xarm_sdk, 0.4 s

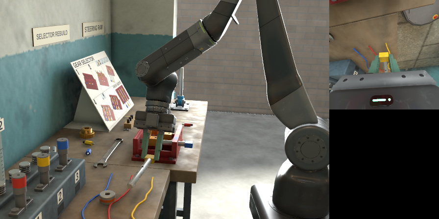R 469 -62 74, 9 42 -90, -98 19 -1, 26. Base. Camera 389 910 477, 4 -96 -27, -100 -5 3
arm.set_servo_cartesian([469.3, -62.2, 73.8, -179.6, 25.7, -100.9])
arm.set_gripper_position(198)
base.move(0.0, 0.0, 0.0)

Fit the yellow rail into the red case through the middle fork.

arm.set_servo_cartesian([396.6, -111.0, 117.9, -180.1, 26.1, -124.2])
arm.set_gripper_position(4)
base.move(-0.1, -0.2, 0.0)
